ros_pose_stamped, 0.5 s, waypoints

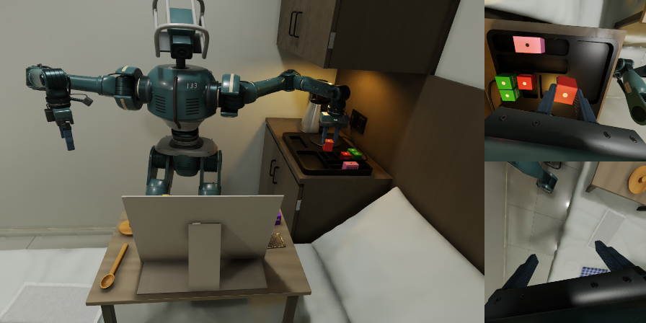R 361 -328 1057, 0 0 -100, 79 61 0, 110. L 113 644 1023, -2 -1 -100, -3 -100 1, 34. Base. Camera 1296 263 1494, -89 1 -45, -2 100 7
right_pose: {position: {x: 0.3611, y: -0.3280, z: 1.0567}, orientation: {x: -0.441, y: -0.897, z: 0.000, w: 0.000}}
right_gripper: {position: 0.1100}
left_pose: {position: {x: 0.1128, y: 0.6442, z: 1.0227}, orientation: {x: 1.000, y: -0.014, z: -0.010, w: 0.004}}
left_gripper: {position: 0.0342}
base: {forward: 0.0000, left: 0.0000, turn_left: 0.000}

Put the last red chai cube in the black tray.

right_pose: {position: {x: 0.3612, y: -0.3279, z: 1.0566}, orientation: {x: -0.442, y: -0.897, z: -0.001, w: 0.001}}
left_pose: {position: {x: 0.0459, y: 0.7377, z: 1.0116}, orientation: {x: 0.998, y: 0.064, z: -0.012, w: 0.004}}
left_gripper: {position: 0.0333}
